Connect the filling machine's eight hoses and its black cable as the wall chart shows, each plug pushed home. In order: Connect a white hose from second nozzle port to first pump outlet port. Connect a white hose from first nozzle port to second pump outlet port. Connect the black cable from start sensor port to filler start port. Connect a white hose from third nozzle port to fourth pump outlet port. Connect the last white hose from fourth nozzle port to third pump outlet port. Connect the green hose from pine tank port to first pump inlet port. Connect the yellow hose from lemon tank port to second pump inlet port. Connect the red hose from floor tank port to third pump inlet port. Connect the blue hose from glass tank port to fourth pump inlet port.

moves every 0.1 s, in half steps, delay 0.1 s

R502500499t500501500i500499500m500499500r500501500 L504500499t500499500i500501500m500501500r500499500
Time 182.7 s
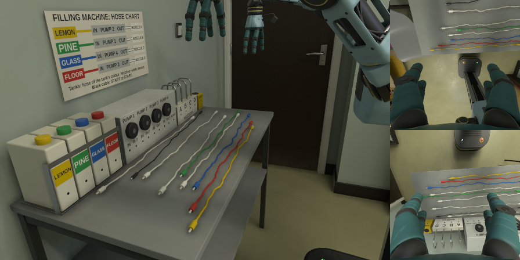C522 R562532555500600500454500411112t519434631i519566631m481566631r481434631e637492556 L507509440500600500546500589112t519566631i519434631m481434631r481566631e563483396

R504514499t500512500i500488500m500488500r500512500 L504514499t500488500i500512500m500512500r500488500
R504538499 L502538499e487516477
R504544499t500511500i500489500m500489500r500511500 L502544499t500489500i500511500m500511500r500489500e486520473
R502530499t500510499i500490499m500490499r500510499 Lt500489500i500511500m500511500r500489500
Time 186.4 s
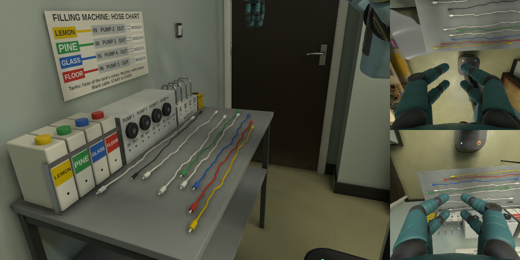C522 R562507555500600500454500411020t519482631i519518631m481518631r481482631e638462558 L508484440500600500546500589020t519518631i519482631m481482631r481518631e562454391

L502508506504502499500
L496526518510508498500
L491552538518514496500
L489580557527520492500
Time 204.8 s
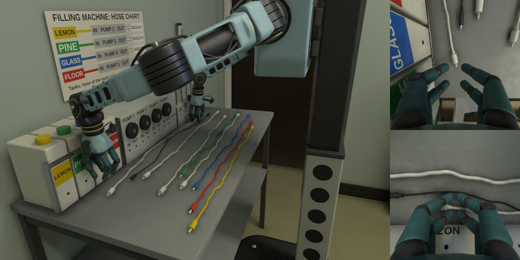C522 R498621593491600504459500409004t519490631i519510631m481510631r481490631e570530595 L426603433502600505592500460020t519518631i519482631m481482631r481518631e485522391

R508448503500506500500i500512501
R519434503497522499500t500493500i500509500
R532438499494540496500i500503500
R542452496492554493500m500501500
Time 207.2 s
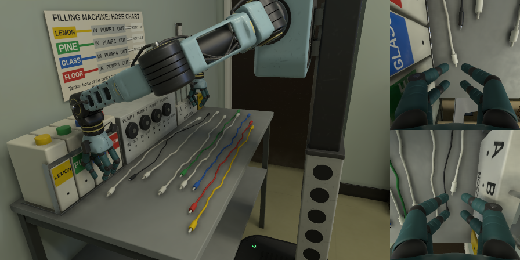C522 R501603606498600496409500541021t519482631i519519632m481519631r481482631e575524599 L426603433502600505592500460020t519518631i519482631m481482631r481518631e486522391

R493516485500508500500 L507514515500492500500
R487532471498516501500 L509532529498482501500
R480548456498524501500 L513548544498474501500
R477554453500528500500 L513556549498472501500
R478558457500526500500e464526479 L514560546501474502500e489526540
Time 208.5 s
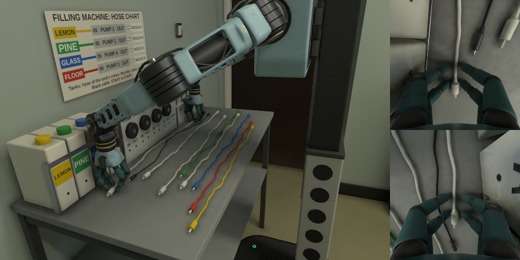C522 R495621595497600496420500560021t519482631i519519632m481519631r481482631e566533593 L429621444501600505598500481020t519518631i519482631m481482631r481518631e483530401

Rt500504501i500494500m500494500r500505500 Lt500495500i500505500m500505500r500495500
R502500499t500504501
Rt500505500i500494500r500506500 Li500505500m500505500r500495500
Rt500506500i500494500m500494500r500506500 Lt500495500i500506500m500505500r500495500
Rt500506500i500494500m500499500r500501500 Lt500495500i500505500m500505500r500497500
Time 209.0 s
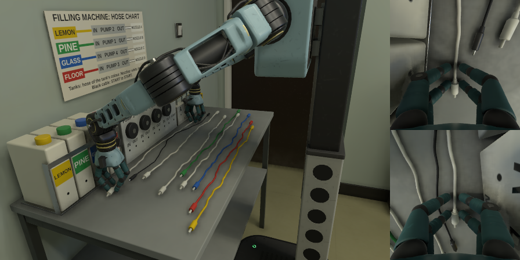C522 R495621595497600496420500560011t519486632i519513632m481514632r481486632e566533593 L429621444501600504598500481011t519514631i519486631m481485631r481515631e483530401

Rt500506499i500494499 Lt500495500i500505500m500501500r500499500
Rt500506499i500494499r500500499 Lt500495500i500506500r500500499
Rt500504498i500494497m500492497r500508497 Lt500495500i500506500m500500499
Rt500516491i500476486m500473486r500527486 L502502499t500495500i500506500
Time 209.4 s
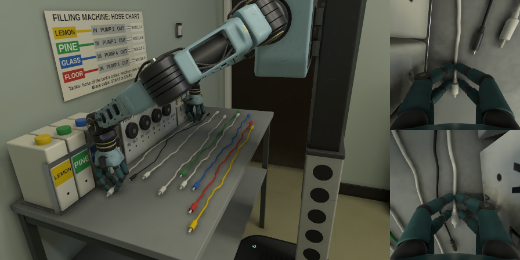C522 R495621595497600496420500560001t519492631i519509631m481514632r481485632e566533593 L429621444501600504598500481001t519509631i519491632m481486632r481515631e483530401

Rt500527482i500462470m500459471r500542471 Lt500493499i500507499
Rt500532477i500457460m500454461r500546461 Lt500497499i500505498m500501500
Rt500531477i500458461 Lt500484492i500523487m500521491r500480491
Lt500472482i500539470m500537476r500463477
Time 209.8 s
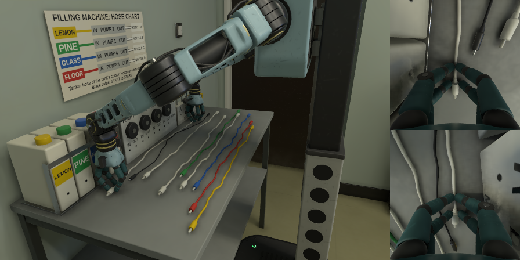C522 R495621595497600496420500560000t518493630i519506630m481512631r481489631e566533593 L429621444500600505598500481000t519508633i519492633m481486631r481515631e483530401

Rt500529479i500459462 Lt500465473i500547455m500545462r500455463
hold
Lt500467475m500543463r500456464
Li500545457
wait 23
R502474499 L502472499
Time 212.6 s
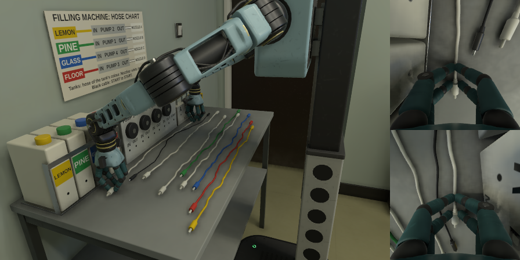C522 R495621595497600496420500560000t519494630i519506630m481512631r481489631e566533593 L429621444501600505598500481000t519506631i519494632m481489630r481512630e483530401

R507446497500496500500 L508444499500502500500
R527414488500486500500 L529414491500514500500
R553404476500472500500 L558404483500528500500
R579414467500460500500 L583412474500542500500
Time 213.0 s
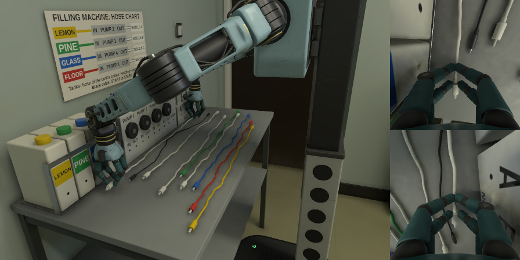C522 R496614594497600496418500557000t519494630i519506630m481512631r481489631e570530595 L430614444501600504598500479000t519506631i519494632m481489630r481512630e484527397

R592434461500450500500 L597432472501550497500
R588454462499446498500 L598454480501554497500
R576466468497444499500 L590466490498556496500
R557478476498444496500 L576476508499556498500
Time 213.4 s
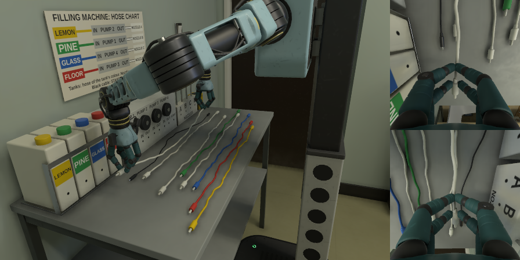C522 R512601588497600496405498530000t519494630i519506630m481512631r481489631e587521601 L447601440501600505587501450000t519506631i519494632m481489630r481512630e492518381

R543484483498444496500 L563482524498556496500
R529490491499444498500 L551490541499558498500
R518494496499444498500 L541494552499558498500e479504522
R507498501499444498500 L532498562499556498500e472512535
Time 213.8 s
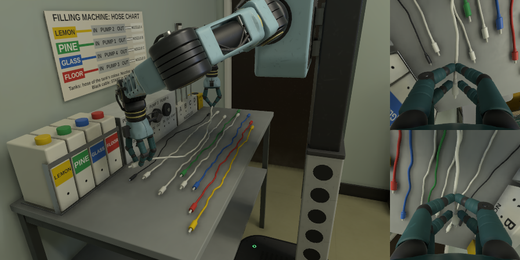C522 R519598585499600495400499497000t519494629i519505630m481512631r481489631e591519602 L457598444503600503565500424000t519506631i519495631m481489630r481512630e492517381

R500502504499444498500 L525502570501556497500
R493504508500444500500e483498501 L519506577501556497500
R488506512500444500500i500460463 L515508581502556499500
R482506515500446500500 L512508585500556500500
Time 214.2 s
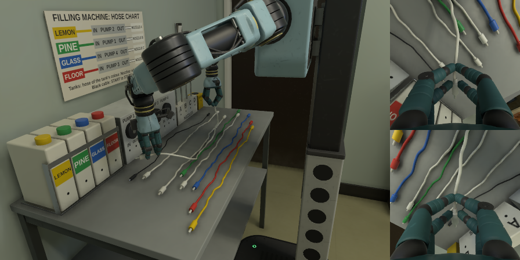C522 R518598586502600495407500464000t519494629i519505630m481512631r481489631e588519602 L461599456505600501536500407000t519506631i519495631m481489630r481512630e486521389

R481508515500446500500 L509508584500554500500
R479510516500446500500 L510508585500554500500
R475512518500444500500 L509510584502556499500
R470516522501444502500 L505512585503556501500
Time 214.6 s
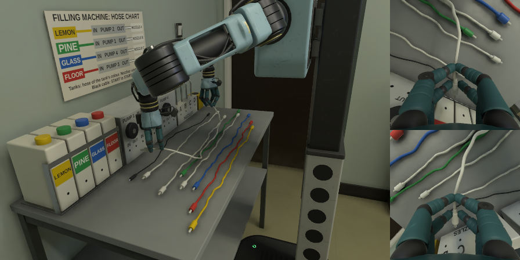C522 R515600589504600495423500436000t519494629i519505630m481512631r481489631e584520601 L463600471506600499504499400000t519506631i519495631m481489630r481512630e481525402

R464522523501446502500 L497518585501556502500e478512587
R451530528501448502500 L475530581501550502500
R442538533501454502500 L455544575500544500500
R441540531503466501500 L447546557502532499500
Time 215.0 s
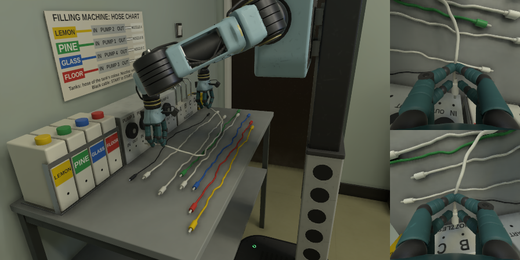C522 R508605593505600496447499415000t519494629i519505630m481512631r481489631e576523599 L461604485505600498472499404000t519505631i519495631m481489630r481512630e477528418

R450536525503478501500 L454540538503520501500
R469522514503488501500 L471524518502510504500
L487510506502504504500
hold
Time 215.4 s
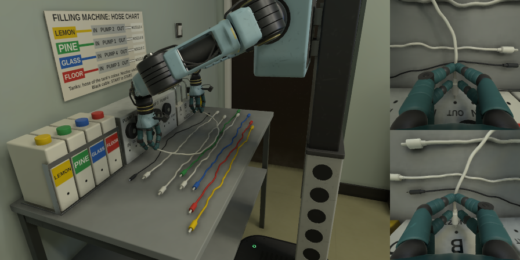C522 R500611598505600497459500409000t519495629i519505630m481512631r481489631e568527596 L453611493505600497460500408000t519505631i519495631m481489630r481512630e478530426

hold
hold
hold
hold
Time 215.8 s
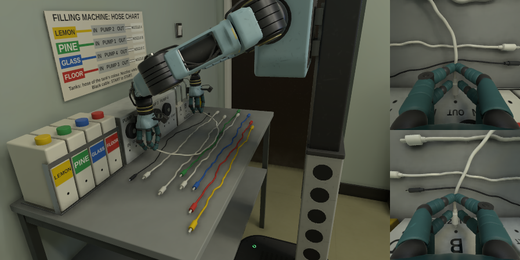C522 R500611598505600498460500409000t519495629i519505630m481512631r481489631e568527596 L453611493505600498460500408000t519505631i519495631m481489630r481512630e478531426

hold
L501498497
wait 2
R494498501 L494500501500498500500
R487498501500498500500 L490500502500494500500
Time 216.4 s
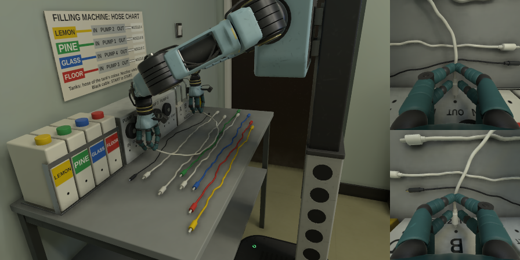C522 R500611598505600498460500409000t519495629i519505630m481512631r481489631e568527596 L453611492505600498460500408000t519505631i519495631m481489630r481512630e478531426

R486498502 L488500503
R487498501 L490500502
R490498502 L490498502
R490498502 L491498504
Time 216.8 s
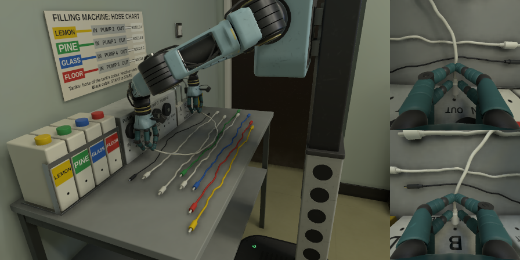C522 R497611598505600498460500408000t519495629i519505630m481512631r481489631e566527595 L450611493505600498462500407000t519505631i519495631m481489630r481512630e478531428

R490498502 L491498504
R491498504 L491498504
Rr500545462
hold
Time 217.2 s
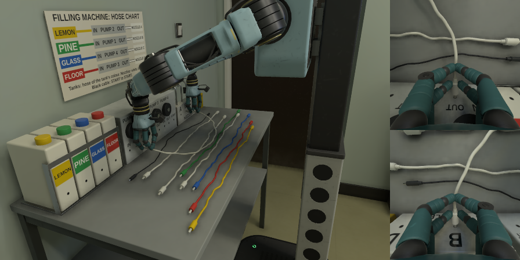C522 R496610599505600498460500408000t519495629i519505630m481511631r481488631e564527594 L449611494505600498462500407000t519505631i519495631m481489630r481512630e478531430

hold
R496500500501500502500 L495500498503500507500
R494500501502500504500 L493500499507500515500
R492500501502500505500 L491500500508500518500
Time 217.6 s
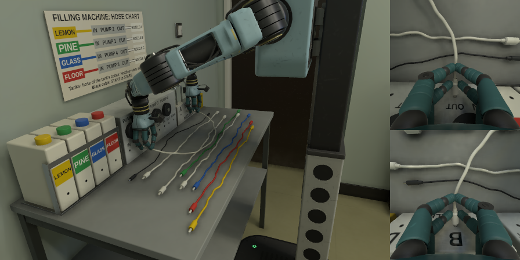C522 R495611599504600498460500408000t519495629i519505630m481512631r481488631e564527594 L449611494503600498462500407000t519505631i519495631m481489630r481512630e478531429

R488500503502500505500 L490498502508500518500
R486500504 L486498504
R483498506 L483496506
R479498507 L479498507
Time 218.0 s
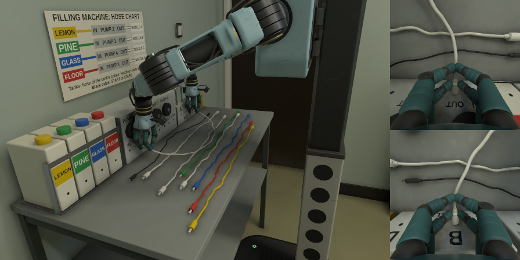C522 R494611600502600499460500408000t519495629i519505630m481511631r481488631e563528594 L448611494495600502462500408000t519505631i519495631m481489630r481512630e478531427

R477498508501500502500 L475498509
hold
R483502506
hold
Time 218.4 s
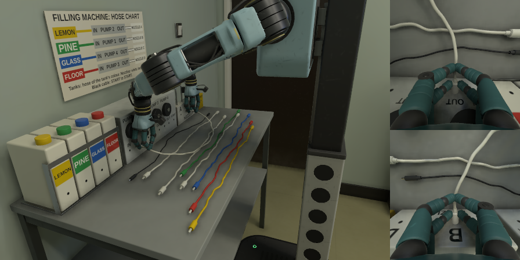C522 R493611600503600499460500408000t519495629i519505630m481512631r481488631e562528593 L447611495495600502462500408000t519505631i519495631m481489630r481512630e478531428

hold
hold
R494500501t500525482i500463468m500458466r500542467 L494498501t500471479i500541463m500541468r500460469
R501500497t500512492i500479486m500474484r500526484 L499498498t500486490i500523483m500525485r500475485
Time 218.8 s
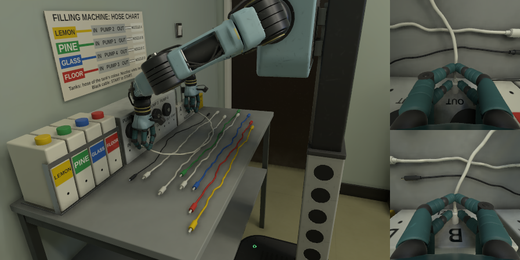C522 R493611600502600499460500408000t519494629i519505630m481512631r481488631e562528593 L447611495495600502462500408000t519505631i519495631m481489630r481512630e478531428

R503500497t500494500i500504499m500497497r500503497 L501498497t500506498i500497497m500502498r500497498
Rt500487502i500513501m500507500r500493500 Lt500513500i500486500m500493500r500506501
Rt500486502i500515501m500508500r500493500 Lt499514501i500484501m500492501r500507501
Ri500515502m500508501r500494501 Li500484502m500493501r500507501
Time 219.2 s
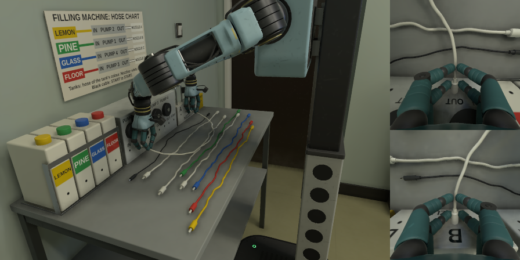C522 R493611600502600499460500408013t519484630i519514630m481516631r481484631e563528594 L446611495494600502462500408013t519516630i519487630m481484631r481516631e478531427

Rt500497501i500506501m500504501 Lt500504501i500492501m500496501r500504501
R505492498i500501500m500501500r500499500 L507494497t500500501i500499500m500499500r500501500
R516472493i500498500m500499500r500501500 L516474493i500502500m500501500
R532450488500502500500r500501500 L530452484500498500500t500499500e492476468
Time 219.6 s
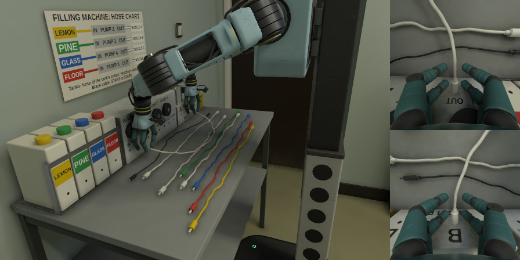C522 R494610600502600499460500408023t519481631i519520631m481520631r481481631e565527595 L447610495494600502462500407023t518519631i519480631m481480631r481519631e477530425

R561434484500512500500 L554434465499486498500e492470444
R585432484499526498500e584456537 L572432446500474496500i500501500e499470424
R597448491497544499500 L574450430501456493500e507480418
R596470503497556497500 L564470423500444489500
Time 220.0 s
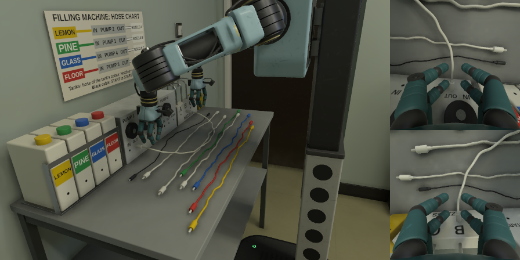C522 R504600598501600500452500412021t519481631i519519631m481519631r481481631e574522599 L456600489494600502471501404022t518519631i519481631m481481631r481519631e477526417

R589488513496564495500 L552486422499436487500
R583496520496566495500 L546494422499434487500
R582500522497566497500 L543500421500434489500
R582502522497566497500 L543502421500434491500
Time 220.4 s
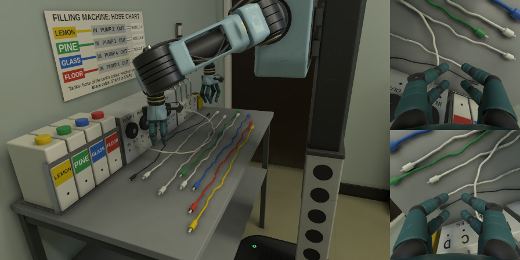C522 R520598601502600497420499439021t519481631i519519631m481519631r481481631e592516602 L466598474500600502512502401021t518519631i519481631m481481631r481519631e481524400

R582504522497566499500 L545506420500432491500
R582506522497566499500 L543508419499432494500
R581510523499566498500 L541512420499432494500
R580512526499566498500 L539514421500434496500
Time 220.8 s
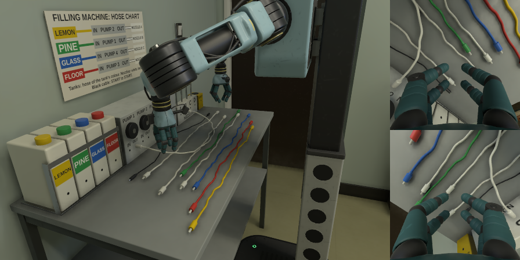C522 R534599605500600495403499475021t519481631i519519631m481519631r481481631e603511602 L473599461503600503550501414021t518519631i519481631m481481631r481519631e488522387

R578514526499566498500 L540514418500434496500
R578516526499564498500 L538516419499434498500
R575516525500562500500 L537516422499436498500
R572516524500558500500 L535516427500440500500
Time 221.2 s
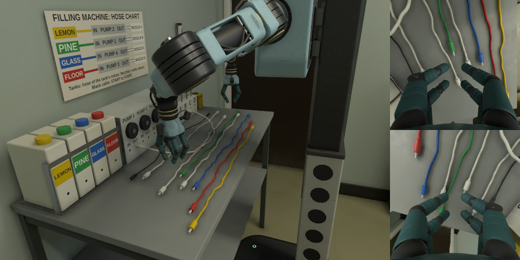C522 R547602609499600495401500514021t519481631i519519631m481519631r481481631e612506600 L480602447503600504580500440021t518519631i519481631m481481631r481519631e497517377

R560514521500548500500 L529514439500452500500
R545510517500536500500 L521510453500464500500
R526506508 L512506473499480498500
R512502503500510500500
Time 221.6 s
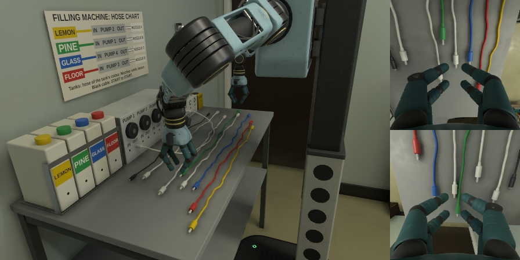C522 R556604613498600495407500537021t519481631i519519631m481519631r481481631e616503598 L484604438502600505592500461021t518519631i519481631m481481631r481519631e502513371

L503502497
L501500497500500500500
hold
R501500497 L504500498
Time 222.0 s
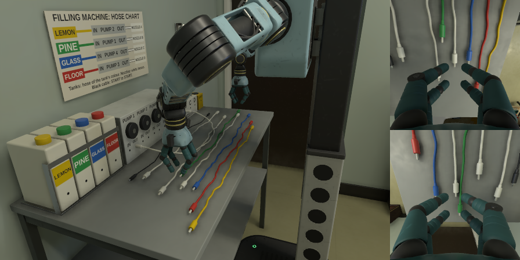C522 R556604613498600495408500538021t519481631i519519631m481519631r481481631e616503598 L484604438502600505592500462021t518519631i519481631m481481631r481519631e502513371

R498508490502498504500 L504508505
R493516484504498509500 L508514512
R489524476506498513500 L507518516
R490526474506500513500 L508520518
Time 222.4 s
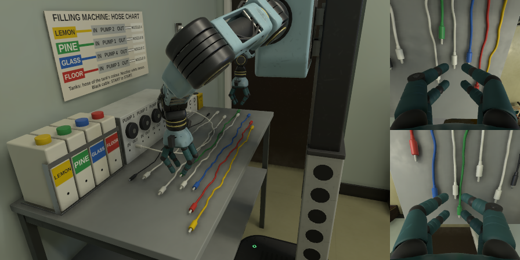C522 R555606611494600497407496538021t519481631i519519631m481519631r481481631e616503598 L485606440502600504592500462021t518519631i519481631m481481631r481519631e501515372

R491526471506500513500 L508520518
R492526473505500515500 L507520516
R490526474505498515500 L508520518
R490526474507498515500 L508520518
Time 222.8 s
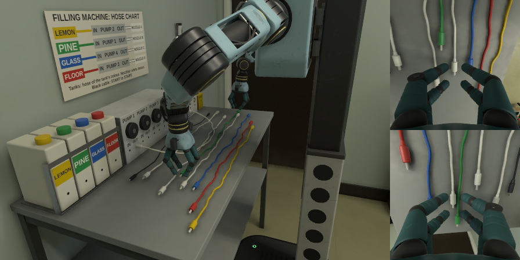C522 R553611606486599500408487537021t519481631i519519631m481519631r481481631e616504598 L486609443502600504592500462021t518519631i519481631m481481631r481519631e499518375

R491526475506500513500 L508520518
R492528477505500511500 L508520518
R494532483503500507500 L507520516e486514517
R497532488502500505500 L509522516
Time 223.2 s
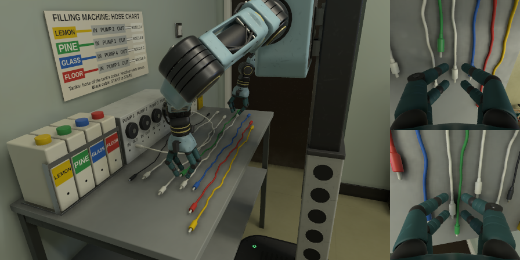C522 R551616603480598503409480536021t519481631i519519631m481519631r481481631e614506599 L487613446502600504592500462021t518519631i519481631m481481631r481519631e497522378

R509526491502508504500 L506522513
R519518489500514500500 L506524513
R519510494495514489500 L505526506
R511506495490510478500 L503528503
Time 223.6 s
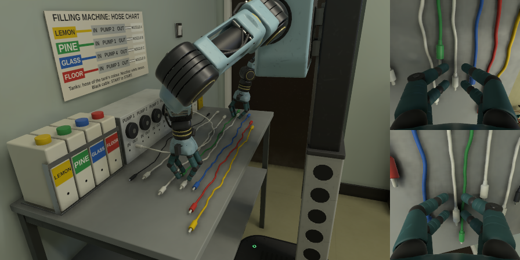C522 R553620602479598504411479541021t519481631i519519631m481519631r481481631e613508599 L487617449502600504592500462021t518519631i519481631m481481631r481519631e496524380

R502506499487506471500 L502526499
R497508499484502470500 L500522500
R497504499488502479500
L502506499
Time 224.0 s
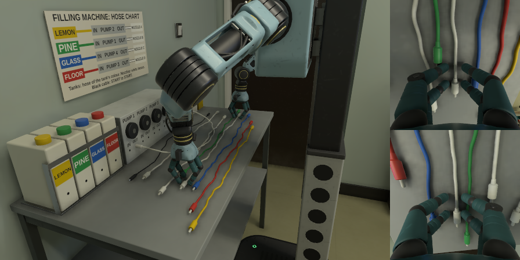C522 R553621601496600496411498545021t519481631i519519631m481519631r481482631e609511600 L488621449502600504592500462021t518519631i519481631m481482631r481519631e495527382

R501502497498500496500
hold
hold
Rt500506500i500496500m500495500r500505500 L502502499502500499500t500495500i500505500m500505500r500495500
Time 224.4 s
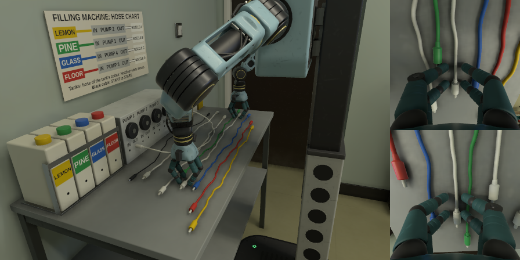C522 R553621601498600496411500545021t519481631i519519631m481519631r481482631e609512600 L488621449502600504592500462021t518519631i519481631m481481631r481519631e495527382

Rm500496500
Rt500506500i500495500m500496500r500505500 Lt500495500i500505500
Rt500506499i500495500m500496500r500505500 Lt500495500i500505500m500505500r500495500
Rt500506500i500496500m500496500r500505500 Lt500495500i500505500m500505500r500495500
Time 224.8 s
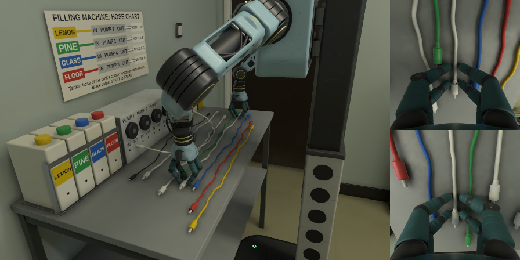C522 R554621601498600496411500545011t519487631i519515631m481515631r481485631e608512600 L488621449502600505592500462012t518514631i519486631m481484631r481515631e495527382

Rt500506500i500495500m500501500r500505500 Lt500495500i500505500m500505500
Rt500505500i500495500m500501500r500501500 Lt500495500i500505500m500501500r500501500
Rt500506500 Lt500495500i500505500
Rt500506500i500495500 Lt500494500i500505500
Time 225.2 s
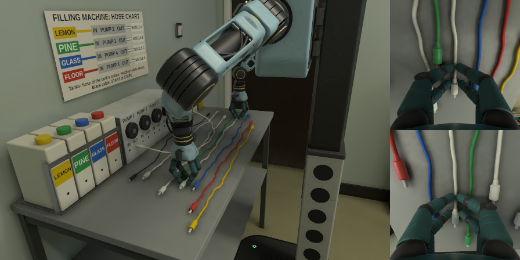C522 R554621601498600496411500545001t519493632i519511632m481516631r481486632e608512600 L488621449502600505592500462001t518508632i519491632m481485632r481514631e495527382

Rt500507499i500494499 Lt500494500i500506500
Ri500493499 Lt500492499i500507499
Rt500510495i500488494m500490496r500511496 Lt500495498i500505498m500503499r500498499
Rt500522486i500469481m500471485r500529484 Lt500482490i500525486m500522490r500478490
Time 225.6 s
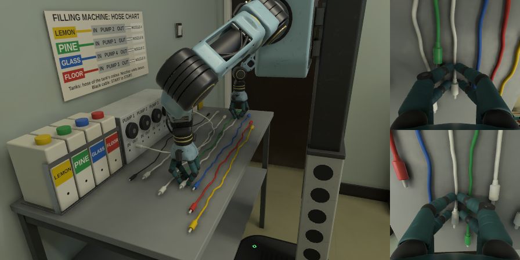C522 R554621601498600496411500545000t519495633i519511633m481515631r481487631e608512600 L488621449502600505592500462000t518506633i519491633m481485631r481514631e495526381

Rt500533476i500456464m500458469r500542468 Lt500471480i500540469m500539475r500462475
Rt500535472i500453458m500455464r500544463 Lt500464472i500548455m500546462r500455463
hold
Rt499532474
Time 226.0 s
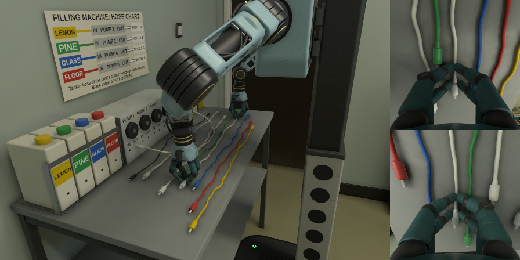C522 R553621601498600496411500545000t519498631i519508631m481513630r481489630e608512600 L488621449502600505592500462000t518504632i519494632m481488631r481511630e495527381

Li500545457
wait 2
R500474500 L501476497
R497444499500496500500 L500446500500502500500
R487410501500486500500 L490410507500512500500
R478394499500472500500 L480394518500526500500
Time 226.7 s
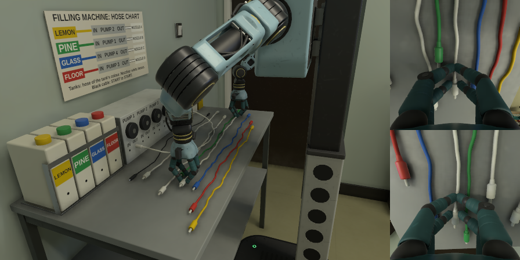C522 R553618601498600496410500544000t519498631i519508631m481512630r481489630e610510600 L488618449502600505592500462000t518504632i519494632m481488631r481511630e495525380

R463402501500458500500 L469402529500540500500
R454422501497450499500 L461422540500550500500
R444448497497446499500 L458446552500554500500
R435466492499444498500 L458466563500556500500
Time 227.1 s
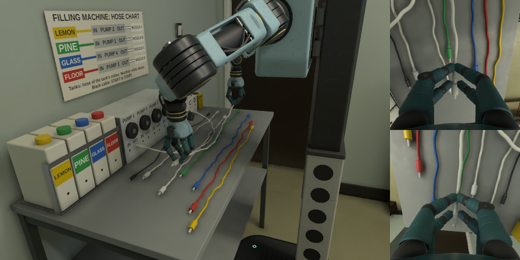C522 R547600602499600495402500521000t519498631i519508631m481512630r481489630e612506600 L482600454503600505581500441000t518504632i519494632m481488631r481511630e492521382

R430482486500444500500 L462480572500554500500e453516565
R426490481500444500500e440532512 L466492577500554500500e452518574
R424498477500444500500 L468500580500554500500e455518580
R422504474501444502500 L472504583501556502500
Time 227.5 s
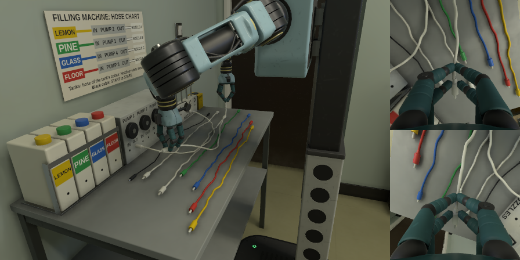C522 R536597600501600494400501492000t519499630i519508631m481512630r481489630e605510601 L476597465504600503561500420000t519504632i519494632m481488631r481511630e486523390

R425508470501444502500 L476506583501556502500
R428508467500444500500 L480506583501556502500
R433508462500446500500 L489508582501554502500
R437508458501446502500 L495508581503554501500
